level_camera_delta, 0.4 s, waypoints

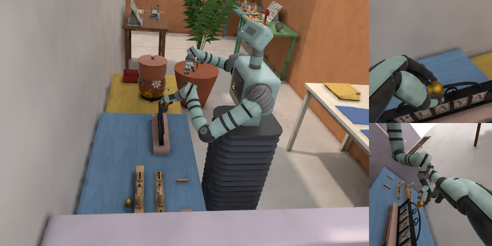R 90 790 1732, -13 85 -52, -21 -53 -82, 0, tips 54 80 67, 19 68 88, 4 71 93. L -27 872 1507, -15 83 53, 96 0 26, 23, tips 12 -20 104, 18 -56 105, 3 -56 105. Base. Camera 1113, 5 55 83, 100 -9 0

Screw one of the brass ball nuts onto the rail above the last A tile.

R500500500500500500500t501500500i500500500m500500500 L461503640501515500485t503478493i499515495m500507498 B500500500
